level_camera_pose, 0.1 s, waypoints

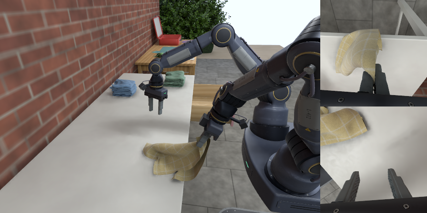R -37 495 924, -6 100 -6, -77 0 64, 50. L 134 475 621, -40 91 10, -23 0 -97, 2. Base. Camera 1457, -1 46 89, 100 3 0
R491624481494600494423500564050 L534619405460591510477500403002 B500500500

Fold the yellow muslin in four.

R491624481494600493424499564050 L534619405460591510477500403003
